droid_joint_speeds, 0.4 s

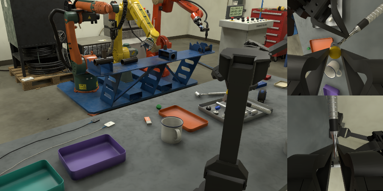R joints 55 25 92 84 56 -35, 235 68 173, -41 85 -33, -37 17 91, 7. L joints 71 -4 101 -18 63 144, 248 103 212, 37 -24 -90, -85 31 -43, 24. Camera -165 997 582, 64 -66 -39, -72 -70 1

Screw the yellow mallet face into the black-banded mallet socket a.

[0.01, 0.00, 0.00, 0.00, 0.00, 0.00, 1.00, -0.02, 0.01, -0.02, 0.07, 0.04, -2.27, 0.79]
